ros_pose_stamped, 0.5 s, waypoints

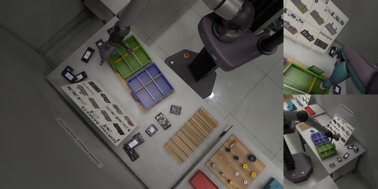R 602 -207 938, 4 -1 -100, 99 14 4, 72, tips 15 -12 123, 16 106 124, 6 43 74, -10 41 66, -22 39 60. Base. Camera 607 217 1972, -7 -15 -99, -89 45 0
pose: {position: {x: 0.6019, y: -0.2070, z: 0.9384}, orientation: {x: 0.654, y: 0.756, z: 0.012, w: 0.019}}
gripper: {position: 0.0716}
thumb: {thumb_x: 0.0151, thumb_y: -0.0120, thumb_z: 0.1229}
index: {index_x: 0.0156, index_y: 0.1060, index_z: 0.1236}
middle: {middle_x: 0.0061, middle_y: 0.0434, middle_z: 0.0745}
ring: {ring_x: -0.0100, ring_y: 0.0405, ring_z: 0.0659}
little: {little_x: -0.0217, little_y: 0.0388, little_z: 0.0597}
base: {forward: 0.0000, left: 0.0000, turn_left: 0.000}

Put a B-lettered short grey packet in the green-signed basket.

pose: {position: {x: 0.5971, y: -0.0609, z: 0.9405}, orientation: {x: 0.443, y: 0.897, z: 0.007, w: 0.018}}
thumb: {thumb_x: 0.0155, thumb_y: -0.0126, thumb_z: 0.1230}
index: {index_x: 0.0155, index_y: 0.1050, index_z: 0.1236}
middle: {middle_x: 0.0061, middle_y: 0.0434, middle_z: 0.0743}
little: {little_x: -0.0215, little_y: 0.0387, little_z: 0.0597}
base: {forward: 0.0000, left: -0.0001, turn_left: 0.000}
